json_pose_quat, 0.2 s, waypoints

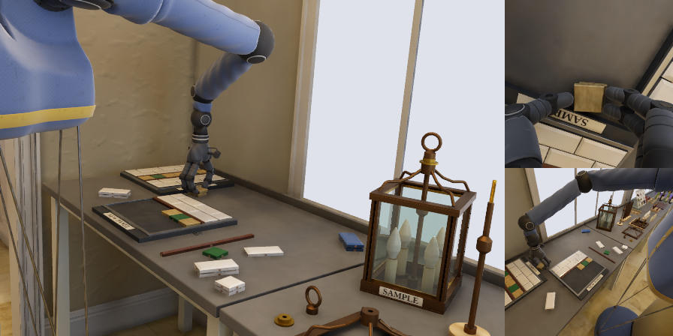R 817 17 22, 0 0 -100, -100 -2 0, 50, tips 0 -37 164, 15 36 165, -15 36 165. Base. Camera -726 -1179 553, 83 52 -22, 54 -84 6
{"arm": {"position": [0.817, 0.017, 0.022], "rotation": [0.002, 0.714, -0.700, 0.001], "gripper": 0.050, "thumb": [0.000, -0.037, 0.164], "index": [0.015, 0.036, 0.165], "middle": [-0.015, 0.036, 0.165]}, "base": [0.000, 0.000, 0.000]}

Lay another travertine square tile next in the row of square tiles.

{"arm": {"position": [0.817, 0.017, 0.019], "rotation": [0.002, 0.711, -0.703, 0.002], "gripper": 0.045, "thumb": [0.000, -0.034, 0.159], "index": [0.015, 0.033, 0.160], "middle": [-0.015, 0.032, 0.160]}}
